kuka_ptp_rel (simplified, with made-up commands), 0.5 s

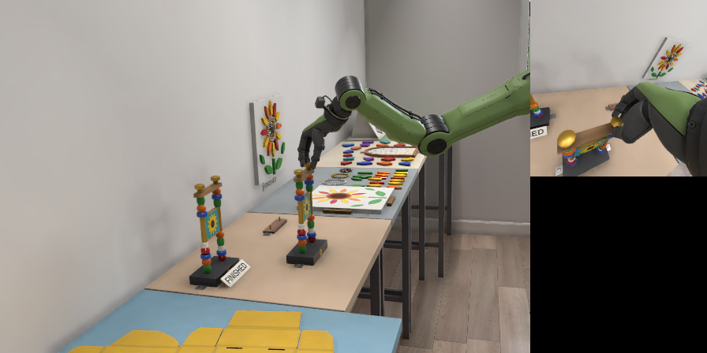R joints 44 47 75 -105 79, 532 -607 246, 25 -6 -97, -22 -98 0, 15, tips 12 32 124, 24 62 126, 6 61 125, -10 43 55. Torso joints 698. Base. Camera 1554 459 554, -62 -76 -22, -77 64 -6

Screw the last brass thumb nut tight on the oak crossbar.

PTP_REL {A1 1.08, A2 -0.21, A3 -1.22, A4 0.20, A5 -4.13}
GRIP(21.2)
SET_thumb({thumb_x -13.9, thumb_y -32.8, thumb_z 12.4})
SET_index({index_x 2.6, index_y 18.7, index_z 5.9})
SET_middle({middle_x 0.3, middle_y 16.9, middle_z 6.4})
